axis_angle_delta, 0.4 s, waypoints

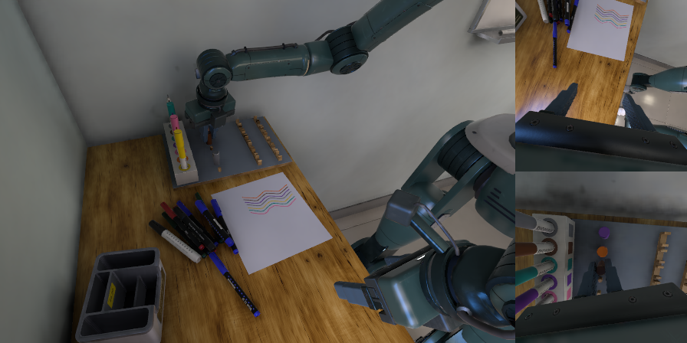R 432 -508 37, 5 -26 -96, -98 -19 0, 15. L 373 -1 131, 0 -50 -87, -100 2 0, 80. Base. Camera 603 86 501, -34 -63 -70, -89 45 4

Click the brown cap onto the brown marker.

right position: 2.4 -2.5 12.8; rotation: -0.03 0.15 -0.99 0.8; gripper: 0.0
left position: 0.0 0.0 0.0
base: 0.0 0.0 0.0
